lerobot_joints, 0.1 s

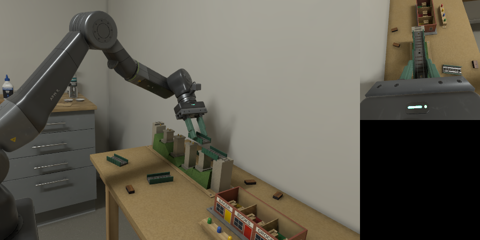R joints -16 51 61 -38 83 116, 684 -17 151, -1 -64 -77, -100 1 0, 37. Torso joints 440. Base. Camera 159 -662 419, 55 80 -26, 83 -55 6
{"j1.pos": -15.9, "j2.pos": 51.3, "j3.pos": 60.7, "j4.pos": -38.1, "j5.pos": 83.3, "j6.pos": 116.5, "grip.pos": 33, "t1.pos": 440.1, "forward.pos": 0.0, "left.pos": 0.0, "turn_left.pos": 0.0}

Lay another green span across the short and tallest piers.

{"j1.pos": -15.9, "j2.pos": 51.6, "j3.pos": 61.1, "j4.pos": -38.1, "j5.pos": 82.7, "j6.pos": 116.9, "grip.pos": 24, "t1.pos": 440.0, "forward.pos": 0.0, "left.pos": 0.1, "turn_left.pos": 0.0}
